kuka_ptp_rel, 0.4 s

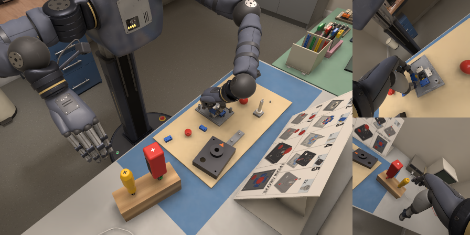R joints 81 95 -64 130 -100 72 -143, 419 -380 1111, 0 0 -100, 100 0 0, 96, tips 15 -12 123, 21 106 124, 4 106 125, -13 107 122, -28 104 102. L joints 78 12 -94 69 112 -100 -122, 460 40 899, 0 0 -100, 100 0 0, 12, tips 15 -28 124, 15 -65 125, 7 -45 62, -10 -42 56, -22 -42 51. Torso joints 724. Base. Camera 819 -462 1585, -48 42 -77, 70 71 -5

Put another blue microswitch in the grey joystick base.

L: PTP_REL {A1 -1.16, A2 -0.75, A3 -0.38, A4 -1.62, A5 -0.95, A6 0.25, A7 -1.22}
L: GRIP(0.0)
